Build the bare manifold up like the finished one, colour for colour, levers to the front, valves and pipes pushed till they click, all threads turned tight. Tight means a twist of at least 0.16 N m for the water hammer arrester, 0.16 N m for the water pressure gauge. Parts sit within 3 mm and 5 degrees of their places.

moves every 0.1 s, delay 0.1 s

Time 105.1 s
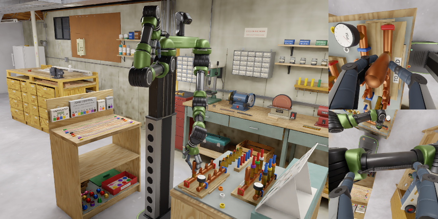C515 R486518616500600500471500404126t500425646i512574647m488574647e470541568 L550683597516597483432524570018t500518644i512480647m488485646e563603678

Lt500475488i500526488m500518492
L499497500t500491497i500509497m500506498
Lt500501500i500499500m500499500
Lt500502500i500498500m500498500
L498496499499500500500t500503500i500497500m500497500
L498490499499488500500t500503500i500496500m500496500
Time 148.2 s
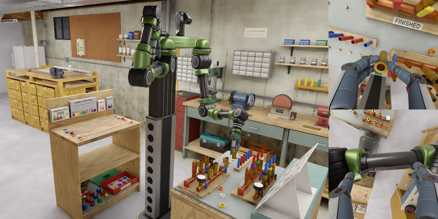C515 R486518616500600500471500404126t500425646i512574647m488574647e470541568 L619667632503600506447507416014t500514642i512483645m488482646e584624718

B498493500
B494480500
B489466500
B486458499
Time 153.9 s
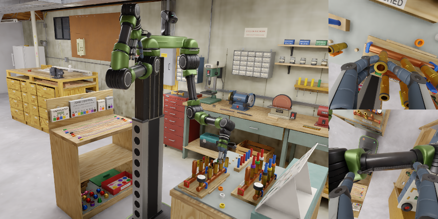C515 R462518600500600500470501404126t500425646i512574647m488574647e445541552 L595679616502600508453508412014t500514642i512483645m488483645e559624703

hold
hold
L499496501t500478489i500519492m500519492
L499497501t500492497i500507498m500507498
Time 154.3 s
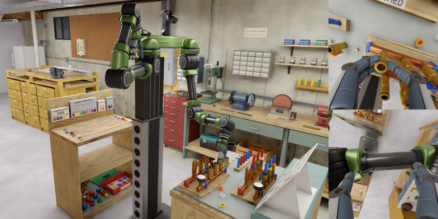C515 R462518600500600500470500404126t500425646i512574647m488574647e445541552 L595679616502600508453508412015t500515643i512484645m488483646e559624703

Lt500501500i500499500m500499500
L499494501t500502500i500498500m500498500
L500482501t500503500i500497500m500497500
L501469504t500503500i500497500m500497500
L508465518499501500500t500507501i500494500m500495500
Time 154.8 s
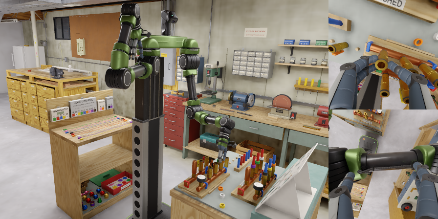C515 R461518600501600500470500404126t500425646i512574647m488574647e445541552 L595675616502600507453507412022t500518643i512480646m488479646e559624703

L515472536498502501500t500507502m500495500
L522490551498503501500
L525507558498503501500t500504501
L527519561498503501500
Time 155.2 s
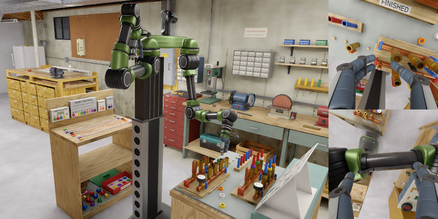C515 R461518600501600500470501404126t500425646i512574647m488574647e445541552 L600667627502600505451505413033t500525645i512475646m488475646e558625708

L527524561498503501500
L526528559498503500500
L523532553498502500500
L516536540498502500500
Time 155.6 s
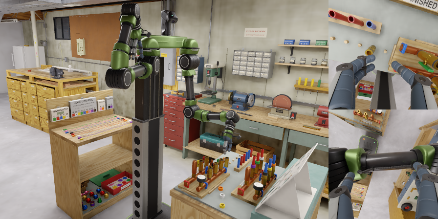C515 R462518600501600500470500404126t500425646i512574647m488574647e445541552 L611676648501600502448502415036t500527645i512474646m488474646e555627717

L510536526
L504527513
L502515505500501500500
L501505502
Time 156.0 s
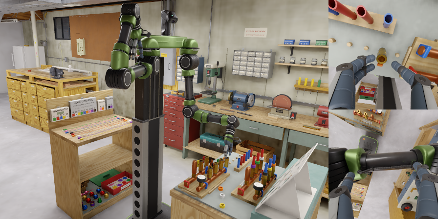C515 R462518600501600500470501404126t500425646i512574647m488574647e445541552 L614687656500600500447500415036t500527645i512474646m488474646e553627721

hold
hold
hold
L500514501t500492500i500508500m500508500
L501525501t500497500i500502500m500502500
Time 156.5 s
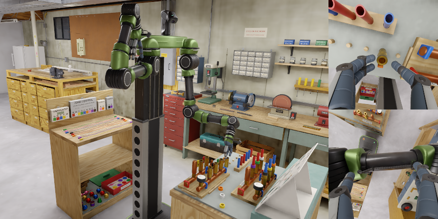C515 R461518600501600500470501404126t500425646i512574647m488574647e445541552 L615688656500600500446500416035t500527645i512474646m488474646e553627720

L501525501t500486496i500511497m500511497
Lt500496500i500504500m500505500
Lt500497501
Lt500500501i500499501m500500501
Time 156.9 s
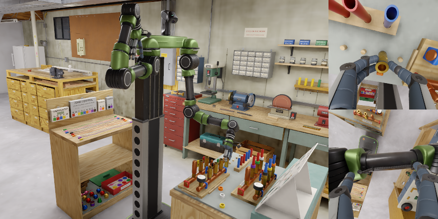C515 R462518600500600500470500404126t500425646i512574647m488574647e445541552 L615695656500600500446500416020t500519644i512482645m488481646e554627720

Lt500486494i500510497m500511496
L499498501t500473485i500520491m500521491
L498485500t500469482i500524489m500525488
L496470498t500472483m500525488
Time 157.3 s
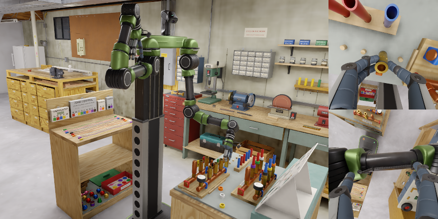C515 R461518600501600500470500404126t500425646i512574647m488574647e445541552 L615695656500600500446500416016t500515643i512483645m488482646e554627720

L484458490501499499500t500472484i500525489m500527487
L471455482502499499500
L458458473502500499500t500473485m500528487
L452464469502500499500
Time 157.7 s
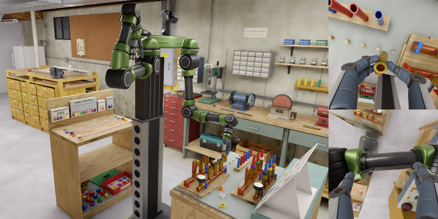C515 R462518600500600500470500404126t500425646i512574647m488574647e445541552 L609682652501600502447502415014t500514642i512483645m488482646e551627721

L448469466502500499500
L450473467502500499500
L457482472502500499500
L468493480
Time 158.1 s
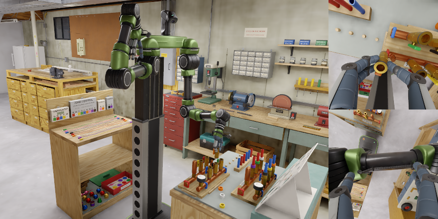C515 R461518600501600500470501404126t500425646i512574647m488574647e445541552 L591671641503600505447506416014t500514642i512483645m488482646e548628722

L481500489
L492503496
hold
hold
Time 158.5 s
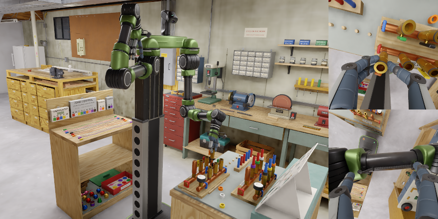C515 R462518600500600500470501404126t500425646i512574647m488574647e445541552 L584671636504600506447507416014t500514642i512483645m488482646e548628722

hold
hold
L500502501501496500500
L500505501502493499500
L500506501502493499500
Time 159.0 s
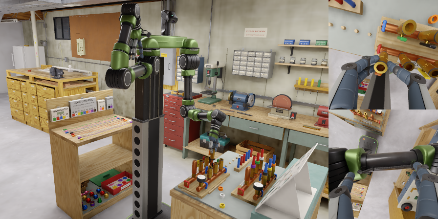C515 R462518600500600500470500404126t500425646i512574647m488574647e445541552 L584671636504600506448507415014t500514642i512483645m488482646e548628722

L499506501
L499507502
L500509502
L500507502
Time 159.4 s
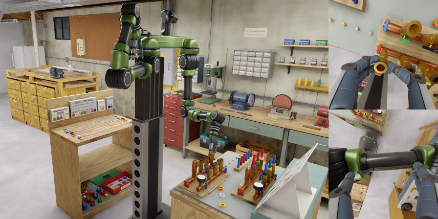C515 R461518600501600500470501404126t500425646i512574647m488574647e445541552 L584674636504600508453509412014t500514642i512483645m488482646e548628722

hold
hold
L500500501t500474486m500529486
hold
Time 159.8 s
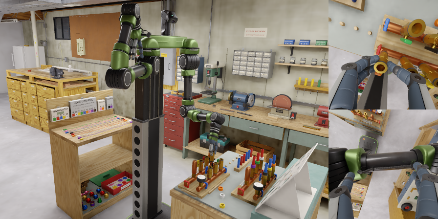C515 R462518600500600500470500404126t500425646i512574647m488574647e445541552 L584676636504600508453509412014t500514642i512483645m488482646e548628722

L500501501
L500507502
L499514502
L498520504
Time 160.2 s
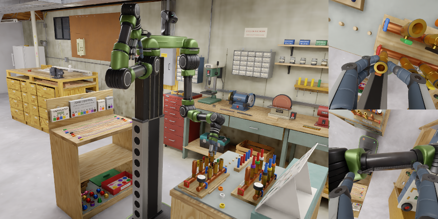C515 R461518600501600500470500404126t500425646i512574647m488574647e445541552 L584677636504600508453509412014t500514642i512484645m488482646e548628722

L498520504
L498519505
Lt500473485m500526489
L499507504
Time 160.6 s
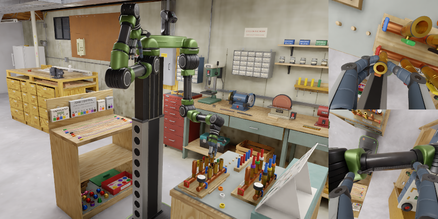C515 R461518601501600500470500404126t500425646i512574647m488574647e445541552 L584680636505600507453508412014t500514642i512483645m488482645e547627723

L500496502
L500494502
hold
hold
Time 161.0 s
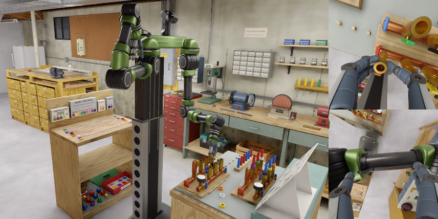C515 R462518600500600501470501404126t500425646i512574647m488574647e445541552 L584679636504600508453509412014t500514642i512483645m488482646e548628723

hold
L500496501500500500500
hold
hold
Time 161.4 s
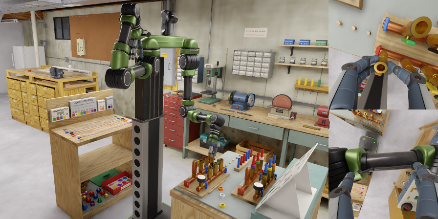C515 R461518600500600500470500404126t500425646i512574647m488574647e445541552 L584679636504600508453509412014t500514642i512483646m488482646e547628723

L500498501t500478489i500519492m500520491
Lt500492497i500507498m500507498
Lt500501500i500499500m500499500
L500496502t500502500i500498500m500498500
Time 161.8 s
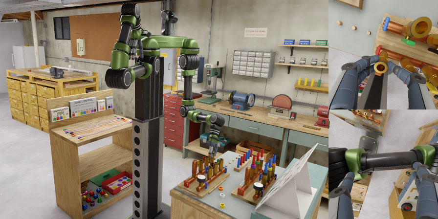C515 R462518600500600500470500404126t500425646i512574647m488574647e445541552 L584679636504600508453509412016t500515643i512483646m488481647e548628723

L500486502499500499500t500503500i500497500m500497500
L500473503497501496500t500503500i500496500m500497500
L504461511492502487500t500503500
L509457521486503478500t500502500i500497500m500497499
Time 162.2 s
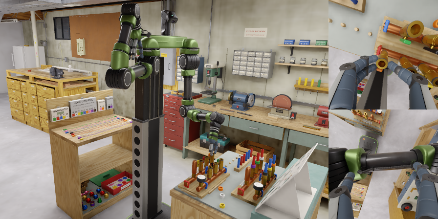C515 R462518600500600500470501404126t500425646i512574647m488574647e445541552 L584673637507600506453508412023t500519643i512479646m488478647e547628723

L517468536482504471500t500503501i500498500
L524483546480505469500t500504502i500498500m500498500
L533499550480505468500t500505502i500498500
L539508545479505468500
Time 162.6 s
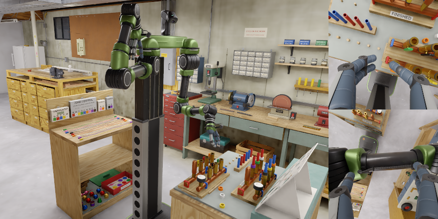C515 R461518600501600500470501404126t500425646i512574647m488574647e445541552 L592663647537591483450504413029t500522644i512477646m488475646e536626741

L546513531480504468500
L551516517480504469500
L554517501481503469500
L554517490481503469500t500501501
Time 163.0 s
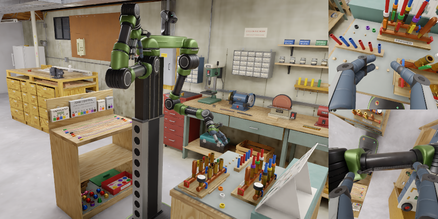C515 R461518601501600500470500404126t500425646i512574647m488574647e445541552 L608667655564565459446500416033t500525645i512475646m488475647e519620751

L550519483481503469500
L546522481482504471500
L537526484483503474500
L525528489486502478500
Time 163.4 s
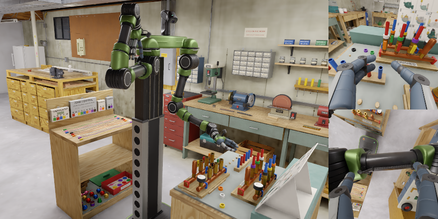C515 R461518600501600500470501404126t500425646i512574647m488574647e445541552 L626673648578529444442500418034t500526646i512475646m488475647e525624740

L513525496490501484500
L505517500
hold
L499502501
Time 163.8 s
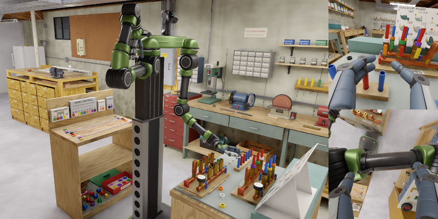C515 R462518600500600500470500404126t500425646i512574647m488574647e445541552 L631681646580509441441500419034t500526646i512475646m488475647e536627732

hold
L499500501500500500500
hold
hold
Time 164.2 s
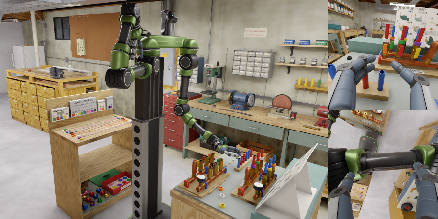C515 R461518600501600500470500404126t500425646i512574647m488574647e445541552 L630681646580508441441500419034t500526646i512475646m488475647e537627731

L500507501t500496499i500502500m500503499
L499515501t500484495i500510498m500512497
L499526502499500500500t500495498i500502499m500503499
L500531502t500484495i500512497m500512497
